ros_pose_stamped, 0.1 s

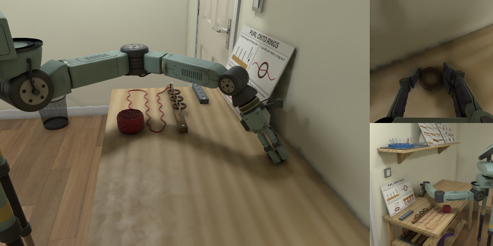R 800 -389 24, 31 -59 -74, -81 -57 11, 53. Base. Camera 194 -746 462, 51 71 -49, 82 -57 4
pose: {position: {x: 0.7999, y: -0.3888, z: 0.0243}, orientation: {x: 0.837, y: -0.414, z: 0.290, w: 0.210}}
gripper: {position: 0.0535}
base: {forward: 0.0000, left: 0.0000, turn_left: 0.000}

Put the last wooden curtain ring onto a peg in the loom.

pose: {position: {x: 0.8013, y: -0.3882, z: 0.0278}, orientation: {x: 0.837, y: -0.414, z: 0.290, w: 0.208}}
gripper: {position: 0.0515}
base: {forward: 0.0000, left: 0.0001, turn_left: 0.000}
